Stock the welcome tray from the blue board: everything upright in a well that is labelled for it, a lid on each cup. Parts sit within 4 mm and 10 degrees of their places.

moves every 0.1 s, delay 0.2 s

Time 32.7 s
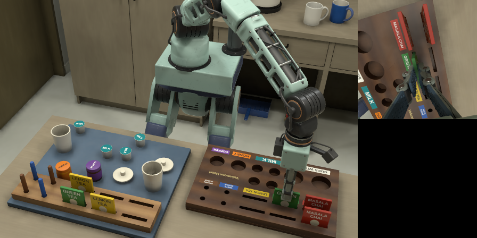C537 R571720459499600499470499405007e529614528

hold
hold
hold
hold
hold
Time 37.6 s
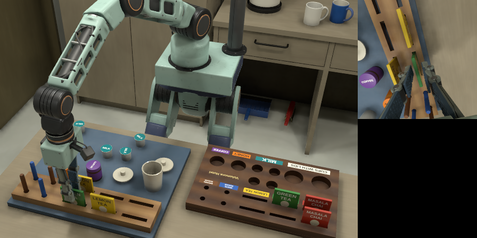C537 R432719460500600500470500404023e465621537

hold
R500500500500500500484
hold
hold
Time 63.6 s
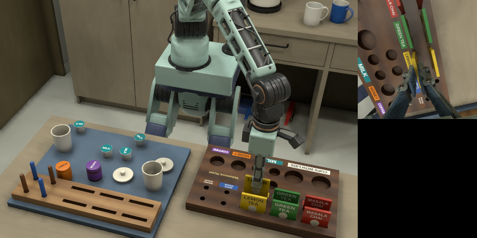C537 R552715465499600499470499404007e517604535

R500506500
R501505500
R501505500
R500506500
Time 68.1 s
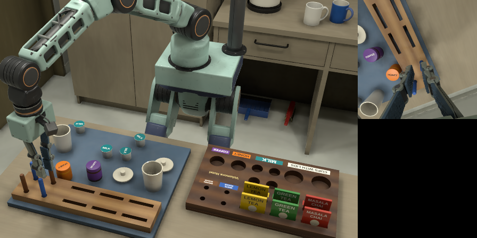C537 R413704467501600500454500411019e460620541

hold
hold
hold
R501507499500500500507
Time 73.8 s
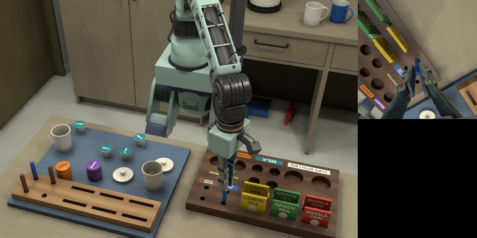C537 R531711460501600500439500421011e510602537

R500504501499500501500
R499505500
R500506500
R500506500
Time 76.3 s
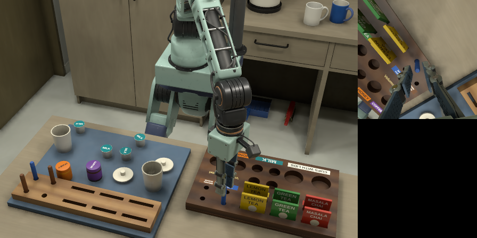C537 R530713461499600498439498421026e510601537

R449490508501506500500
R447494508501506500500
R448495508500506500500
R447496509500506500500
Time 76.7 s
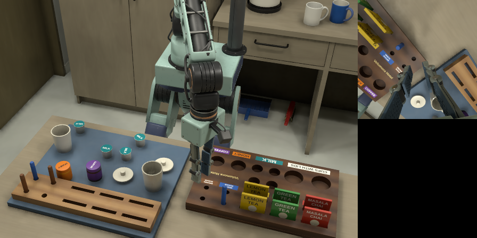C537 R512705464499600498433498426026e503596544

R447496509501506500500
R448498508501506500500
R448499507500506500500
R446499508500506500500
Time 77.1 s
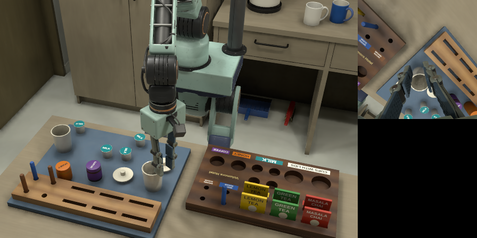C537 R488703468500600499427499432026e495594548

R447498508500506500500
R448499508500507500500
R447499509501507501500
R447500508500506501500
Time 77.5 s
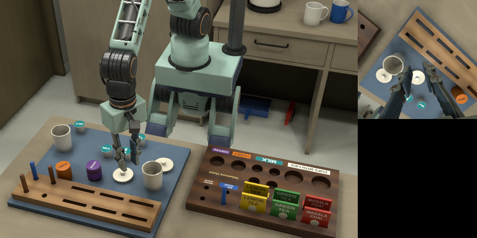C537 R462702472500600499420499440026e484596550

R447500508500506500500
R446500509500506500500
R447501508500506500500
R448502508500506500500
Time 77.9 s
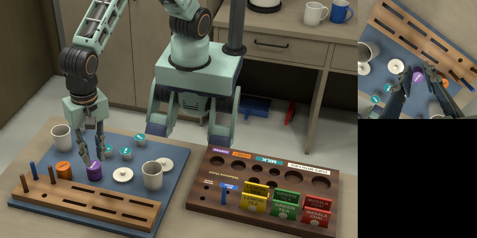C537 R439702477500600500414500448026e475600550

R449502508500506501500
R451503508500506501500
R455505507500505501500
R463507506500504500500
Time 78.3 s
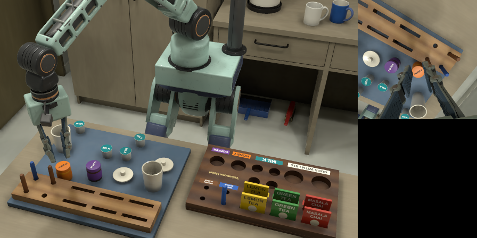C537 R419702480500600500411500455026e467606549

R474507504500503500500
R484507502
R493505501
R498502500
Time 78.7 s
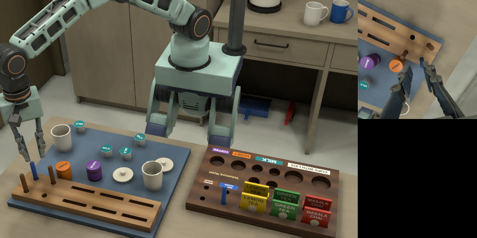C537 R402705483501600500408501461026e458616547

hold
hold
R500507500
R499513500
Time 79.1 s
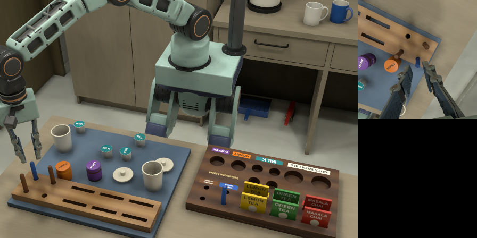C537 R401706483500600500408500461026e458616547

R499518499
R500518499
R500516500
R500511500
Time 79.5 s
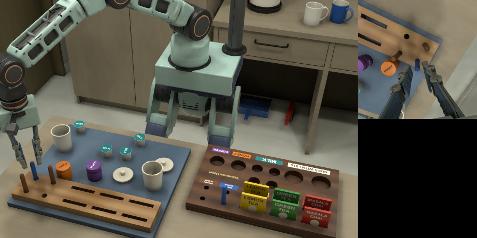C537 R401712483500600500408500461026e457618546

R500506500
hold
hold
R500500500500500500482
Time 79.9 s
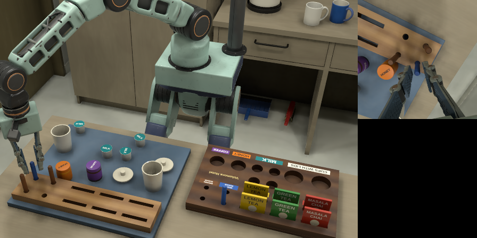C537 R401716483500600500408500461026e456620546

hold
hold
hold
hold
hold
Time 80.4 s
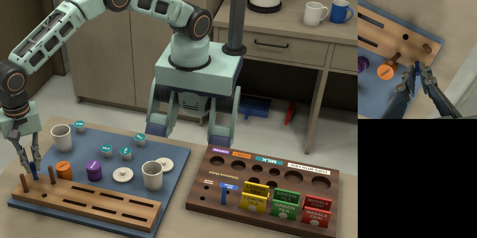C537 R401716483500600500408500461011e456620546

R500498500
R500492500
R500484500
R501477500
R502471500
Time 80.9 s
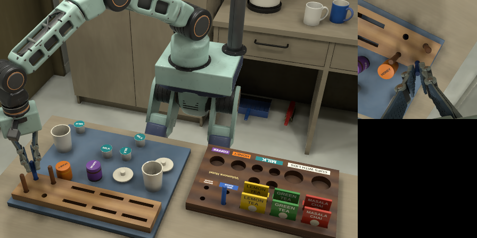C537 R400714483500600500408500461011e457618546

R506461500
R513456499
R529465498
R543479496
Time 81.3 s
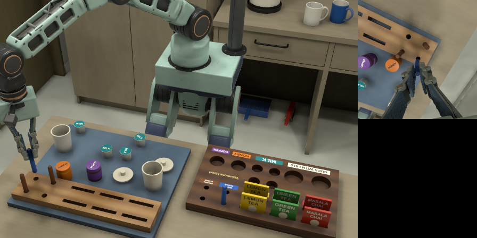C537 R402702483500600500408500461011e459614548

R551491496
R553497496
R553500496
R554500496
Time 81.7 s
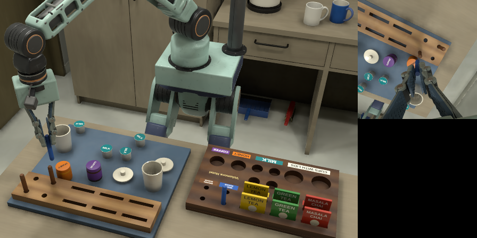C537 R421691481500600500408499461011e472600552

R554500496
R554500496
R554500495
R554500495
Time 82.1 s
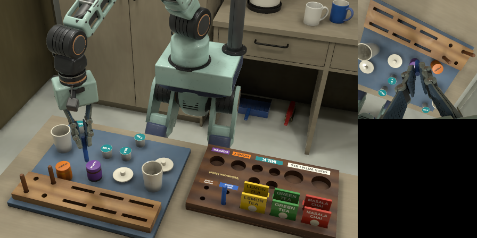C537 R442691479500600500408500462011e481595554

R553500496
R553500496
R553501496
R554502496
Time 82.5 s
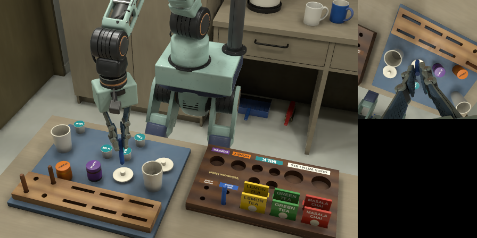C537 R469691477500600500408500462011e493589556

R554503496
R554504495
R554505495
R553508496
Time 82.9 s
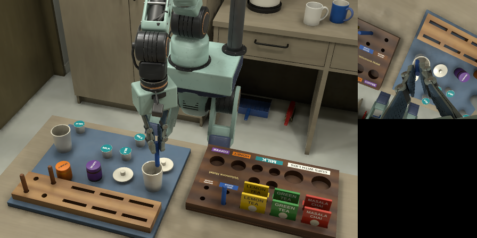C537 R489692475500600500408500462011e499588556

R553511496e512505490
R551514496
R547518496500501500500
R542522497
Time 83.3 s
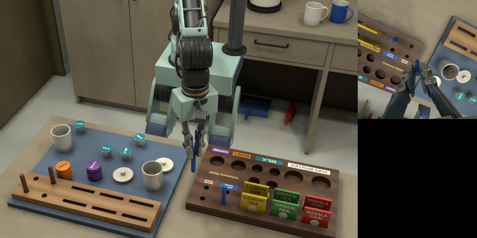C537 R513696472500600500408500461011e505590553

R531525498
R519525498
R509520499
R503513500
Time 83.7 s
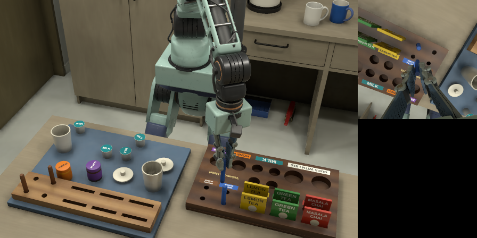C537 R531705471499600500407499462011e512594546

R501506500
hold
hold
hold
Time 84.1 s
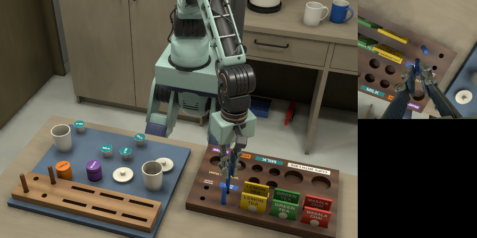C537 R534711471500600500407500462011e513596543

R500501500
R500502500
R500504501
R500505500
R500505500
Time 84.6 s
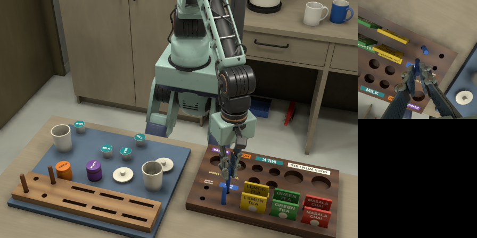C537 R534712471500600500407500462011e513596543

R500505500
R500505500
R500506500
R500506500
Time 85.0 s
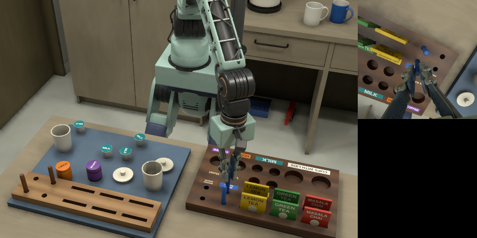C537 R534714471500600500407500462011e513597542

R500506500
R500505500
R500505500
hold
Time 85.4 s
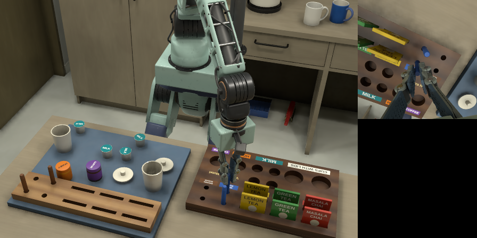C537 R534717471500600500407499462011e513598541

hold
R500501500
hold
R500501500500500500515
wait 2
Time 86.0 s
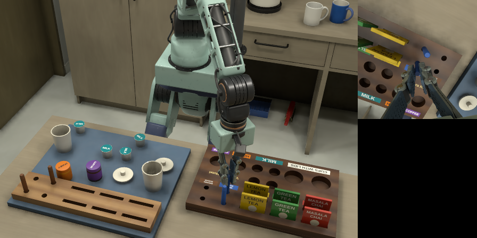C537 R534718471500600499407499462011e513598541

hold
R500498500
R500491500
R498482500
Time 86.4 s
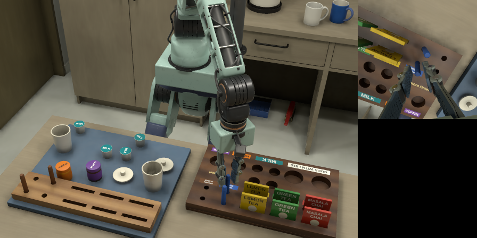C537 R534718471500600499407499462026e513598540

R488475501
R475474502
R460479502
R451487503
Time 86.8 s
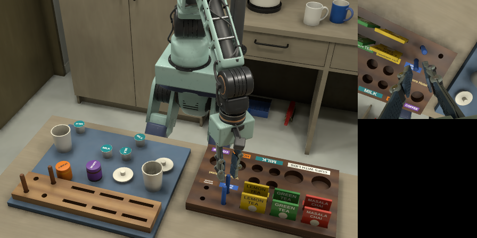C537 R532711471500600499407499462026e512595544

R447492503500500500500
R447494503
R446495502
R446497502
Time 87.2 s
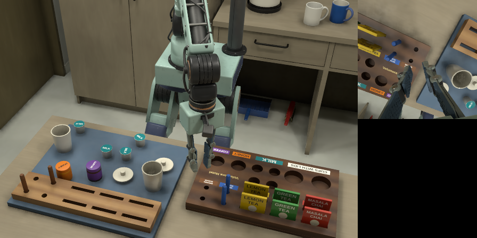C537 R512704472500600499407500462026e504592550

R446498503
R446498503
R447498503
R447498503
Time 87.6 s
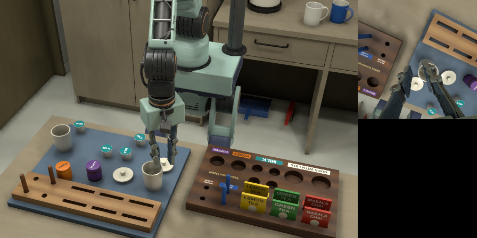C537 R488703474500600499407500462026e496591552

R446499503
R446500503
R447500503500499500500
R447500503
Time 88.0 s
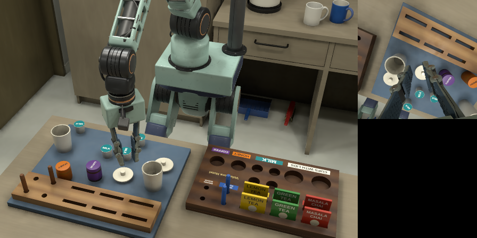C537 R464702476500600500407500462026e487594552

R446501502
R447502502
R448503503
R450504503
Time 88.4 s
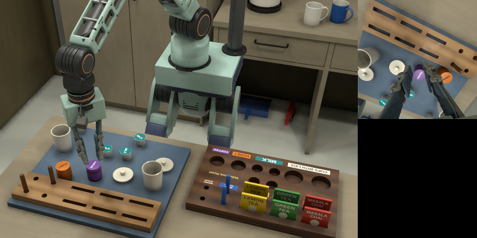C537 R441702477501600500408501461026e476599550

R459505502
R469506502
R480507501
R488507501
